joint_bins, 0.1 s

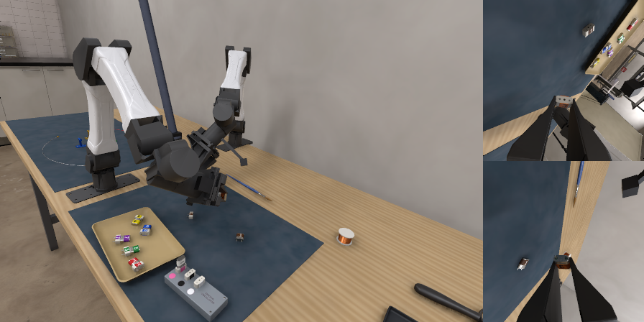R joints -3 13 118 12 35 13, 436 -176 90, 39 80 -46, -27 58 77, 18. L joints 55 14 114 14 55 -104, 277 -121 79, -18 -74 -65, 22 -67 71, 21. Camera 813 -586 439, -57 71 -41, 76 65 8

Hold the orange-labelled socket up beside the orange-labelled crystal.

130 126 137 114 120 141 26 123 123 143 108 120 122 38
